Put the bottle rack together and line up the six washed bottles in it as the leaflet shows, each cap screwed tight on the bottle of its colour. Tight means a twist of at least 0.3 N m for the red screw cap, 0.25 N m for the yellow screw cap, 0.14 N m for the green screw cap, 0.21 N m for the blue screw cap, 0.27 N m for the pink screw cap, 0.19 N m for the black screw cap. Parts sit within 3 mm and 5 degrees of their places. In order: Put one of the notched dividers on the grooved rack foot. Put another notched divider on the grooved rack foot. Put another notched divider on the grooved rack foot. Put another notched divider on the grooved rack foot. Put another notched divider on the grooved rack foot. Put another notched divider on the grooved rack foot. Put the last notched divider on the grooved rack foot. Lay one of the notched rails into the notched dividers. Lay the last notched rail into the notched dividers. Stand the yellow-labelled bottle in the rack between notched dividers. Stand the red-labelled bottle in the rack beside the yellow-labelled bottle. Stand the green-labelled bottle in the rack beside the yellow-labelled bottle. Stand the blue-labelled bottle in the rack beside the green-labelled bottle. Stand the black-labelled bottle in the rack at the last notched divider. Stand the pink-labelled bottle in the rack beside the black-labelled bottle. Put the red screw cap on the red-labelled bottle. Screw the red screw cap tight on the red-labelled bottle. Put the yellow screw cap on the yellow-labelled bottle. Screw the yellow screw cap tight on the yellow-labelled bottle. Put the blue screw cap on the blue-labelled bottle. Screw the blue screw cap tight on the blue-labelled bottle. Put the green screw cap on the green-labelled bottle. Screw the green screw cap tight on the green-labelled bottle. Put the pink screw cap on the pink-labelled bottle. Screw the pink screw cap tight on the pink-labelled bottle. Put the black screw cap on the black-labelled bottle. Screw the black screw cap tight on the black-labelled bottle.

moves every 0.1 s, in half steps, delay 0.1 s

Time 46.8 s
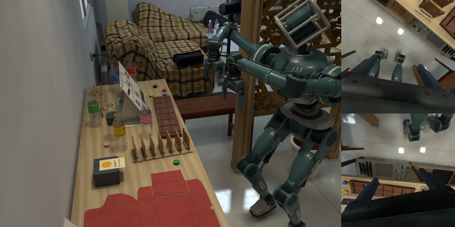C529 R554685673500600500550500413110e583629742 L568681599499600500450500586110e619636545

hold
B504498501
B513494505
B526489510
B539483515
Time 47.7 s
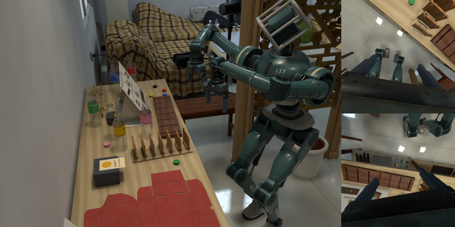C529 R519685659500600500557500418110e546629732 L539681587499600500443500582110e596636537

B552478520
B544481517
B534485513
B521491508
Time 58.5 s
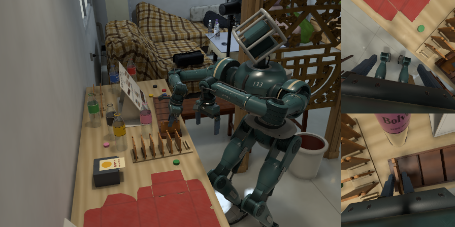C529 R490724627471596496486500599022e500685703 L534694563499600500439500579110e593650517

R503426495503488497500
R508436482510466494500e481470469
R512458468516446491500e477458462
R516476454519432491500e476460452
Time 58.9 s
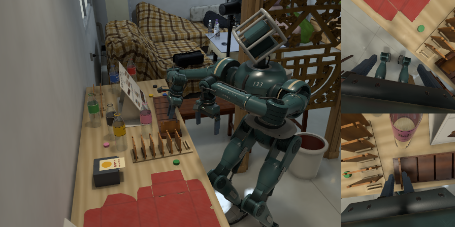C529 R492710622477597496458493591022e496679697 L534694563500600500439500579110e593650517

R518484447519424489500e478464445
R519486446518422487500e481464445
R519486446515422487500e485466447
R519486446511422488500e488468447
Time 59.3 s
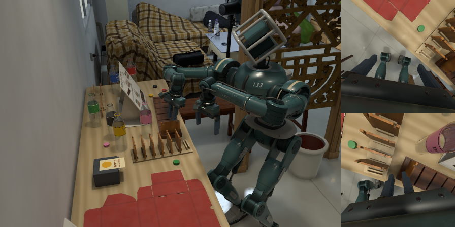C529 R495708612486599498419489558022e492672685 L534694563500600500439500579110e593650517

R521490445509420486500e492474446 Le500498500
R519494443509420486500e492490443
R519498443507422486500e495500440
R517510453504430489500e496508450
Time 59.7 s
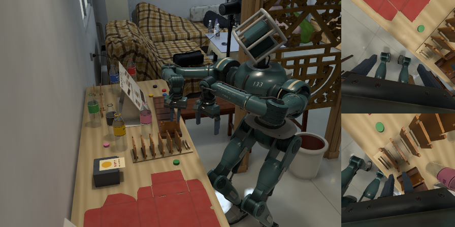C529 R500707599497600500400497498022e490668673 L534694563499600500439500579110e593649517

R514522464501442492500e499510466
R507532478499464496500
R502534490499484498500
R500524500
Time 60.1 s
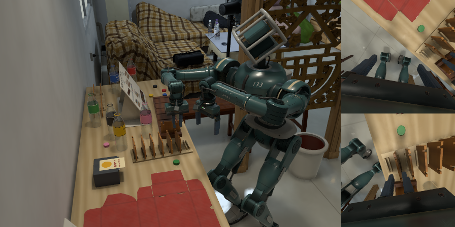C529 R501712595500600500403500475022e490671668 L534694563499600500439500579110e593650517

hold
hold
hold
R500516497501502502500
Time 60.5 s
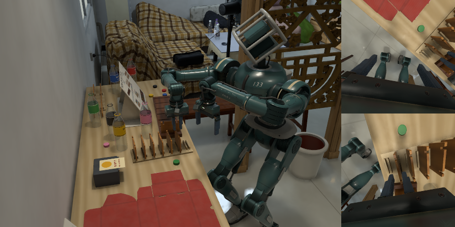C529 R501713595500600500403500475022e490672669 L534694563499600500439500579110e593650517

R499532496
R499548496
R499554498
R500550500
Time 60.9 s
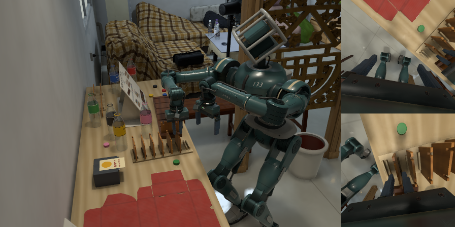C529 R501722595500600500403500476022e491676668 L534694563499600500439500579110e593650517

R500538500
R500520500
hold
R500500500
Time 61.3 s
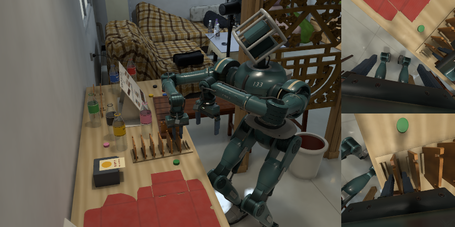C529 R501727595500600500403500476022e491678669 L534694563499600500439500579110e593650517

R500500500500500500478
hold
hold
hold
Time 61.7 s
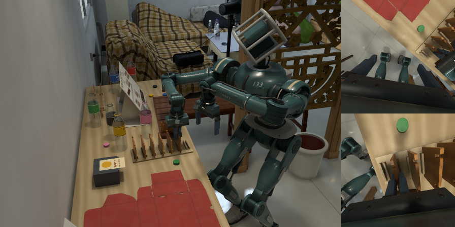C529 R501727595500600500403500476006e491678669 L534694563499600500439500579110e593650517

hold
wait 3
R500482500
R500462500500502500500
R500434506500514500500
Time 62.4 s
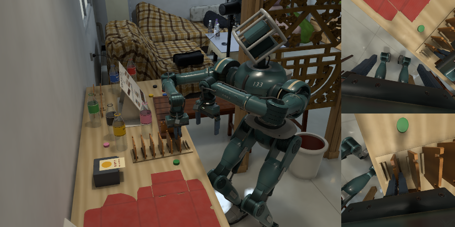C529 R501725595500600500403500476005e491676669 L534694563499600500439500579110e593650517

R500416516500530500500
R499412538497550500500
R496420559497566500500
R493436580497574500500
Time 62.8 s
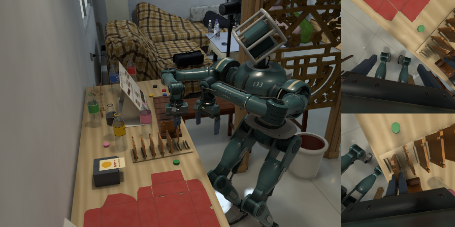C529 R501708600500600499400500503005e491669675 L534694562499600500439500579110e593650517

R492452592497574497500
R492470600497574497500
R487482604500574497500
R479498603503574497500
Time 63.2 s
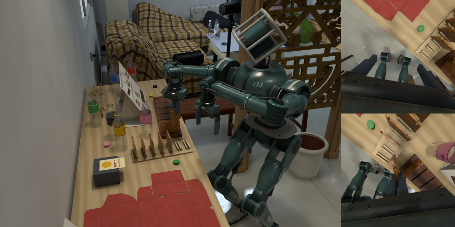C529 R499699620499600496416501554005e495667696 L534694563499600500439500579110e593650517

R471514600503576497500
R463536591503576497500
R461554577504572499500
R470572553504562499500
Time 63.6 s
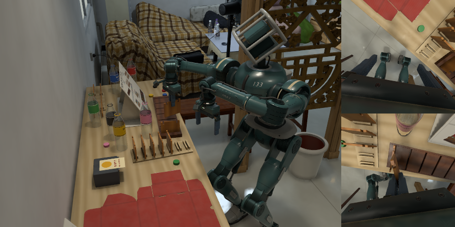C529 R492705641500600499463501593005e505669714 L534694563499600500439500579110e593650517

R481582530503550500500
R491568514501528502500
R498546504501510502500
R500524500
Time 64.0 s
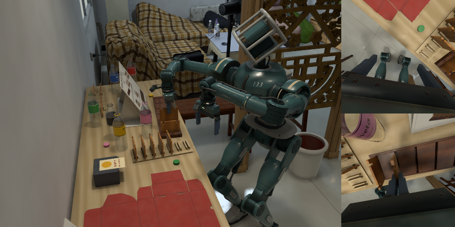C529 R489719646500600500486500599005e508671718 L534694563499600500439500579110e593650517

hold
hold
hold
R497508500
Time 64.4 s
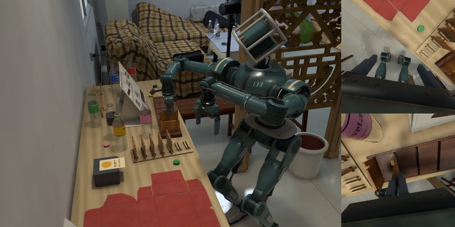C529 R489721645500600500486500599005e508671718 L534694563499600500439500579110e593650517

R494518500
R496522501
R497520500
R498522501
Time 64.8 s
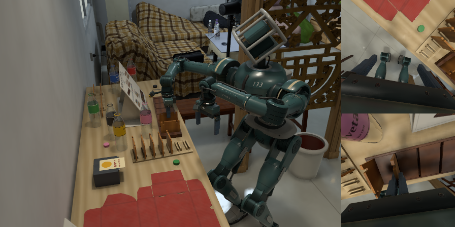C529 R489724646500600500486500599005e508672718 L534694563499600500439500579110e593650517

R500524500
R500516500
hold
hold
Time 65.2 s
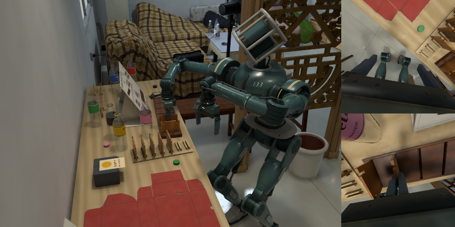C529 R489727646500600500486500599005e508673718 L534694563499600500439500579110e593650517

R500504500500500500517
hold
hold
hold
hold
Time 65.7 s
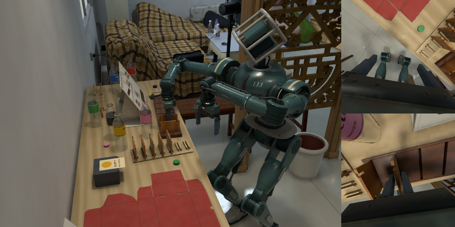C529 R489728646500600500486500599022e508673718 L534694563499600500439500579110e593650517

hold
R500490500
R500472500
R502446499e496484498
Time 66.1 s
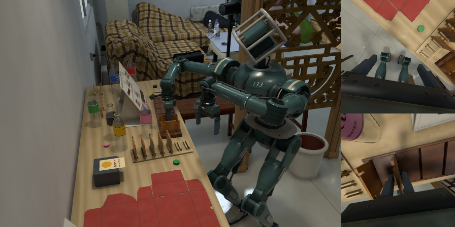C529 R489725646500600500486500599022e508672718 L534694563499600500439500579110e593650517

R502424496500496500500
R501424480500480500500
R502444456500456500500
R502464432500436500500
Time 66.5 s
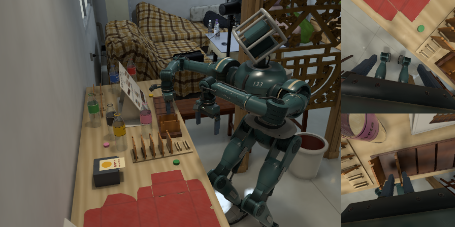C529 R489711641499600500471500596022e504670713 L534694563499600500439500579110e593650517

R503480415502424499500
R503488407500418500500e454496410
R504492404500418500500e461496410
R504490404499418498500e468496406
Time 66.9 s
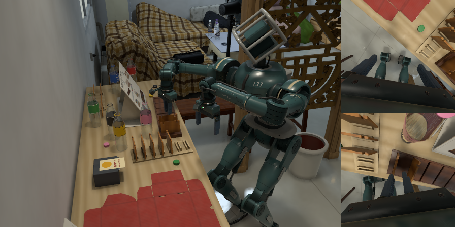C529 R489708625500600500428500570022e495669695 L534694563500600500439500579110e593650517

R504490404499416498500e475498405
R502492405498416501500e482496407
R503494407498418501500e489494409 Le500502500
R504502417500426500500
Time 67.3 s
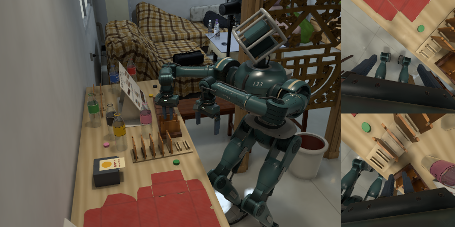C529 R489706602500600500400500509022e491668675 L534694563499600500439500579110e593650517

R503518431499438498500
R500532455497458500500
R500540479498478501500
R500532494
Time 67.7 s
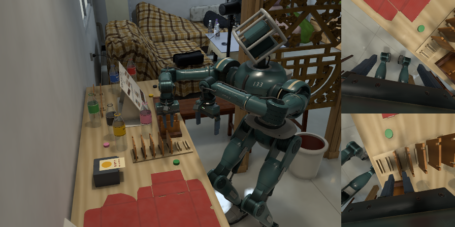C529 R490711592500600500403500476022e490670666 L534694563499600500439500579110e593650517

hold
hold
hold
hold
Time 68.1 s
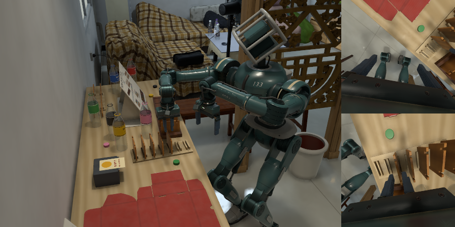C529 R490713592500600500403500476022e490671666 L534694563499600500439500579110e593650517

R500516500
R500532500
R498550501
R498554501
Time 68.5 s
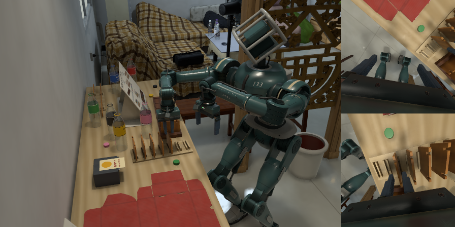C529 R490719592500600500403500476022e490674666 L534694563499600500439500579110e593650517

R500550500
R502536499
R502520499
R500506500
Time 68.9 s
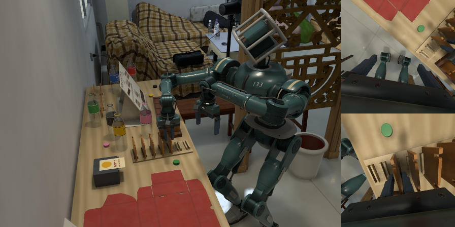C529 R490727592500600500403500476022e491677667 L534694563499600500439500579110e593650517

hold
R500500500500500500478
hold
hold
hold
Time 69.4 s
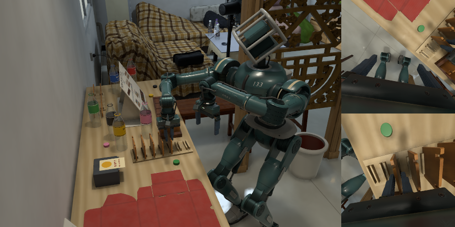C529 R490727592500600500403500476006e491678667 L534694563499600500439500579110e593650517

hold
hold
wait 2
R500480500
R500458503500498500500
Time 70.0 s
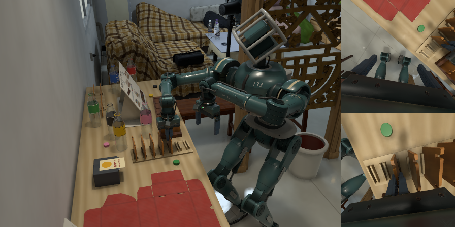C529 R490726592500600500403500476005e491677667 L534694563500600500439500579110e593650517

R499428511500488500500
R498412525498474501500
R497410551496460501500
R495422573496450501500
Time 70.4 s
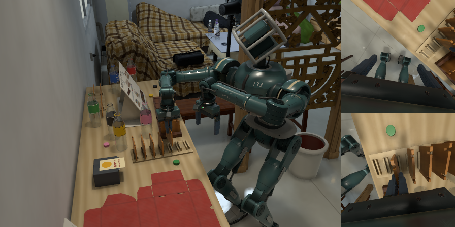C529 R490712595499600499407499463005e490670672 L534694562499600500439500579110e593650517

R494438590496444501500
R496450599497442503500
R496464607497442503500
R495478610498444504500
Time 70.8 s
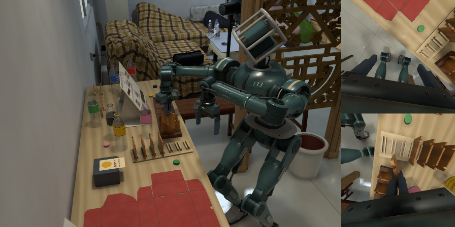C529 R489698618498600495433495426005e494667692 L534694563499600500439500579110e593650517

R497492612500444503500
R497502615504442502500
R494512614506442500500
R491522611507444499500
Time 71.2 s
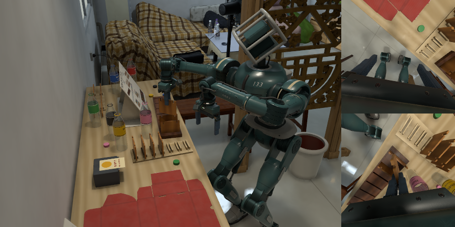C529 R488698641499600495468495405005e504668713 L534694563499600500439500579110e593650517

R490536607508444501500
R489552597508444501500
R491572572506454500500
R493584546503468500500
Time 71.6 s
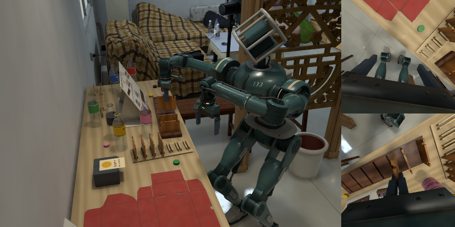C529 R486709661500600499506499400005e518668728 L534694563499600500439500579110e593650517

R498572523502482499500
R499550508
R500526500
hold
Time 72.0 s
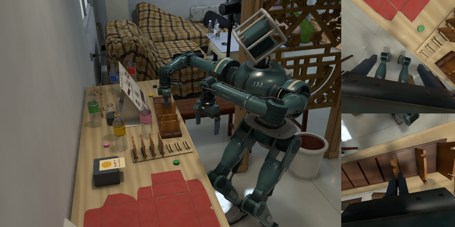C529 R486720664501600500514500401005e521668730 L534694563499600500439500579110e593650517

hold
hold
hold
R500510500
R499518498
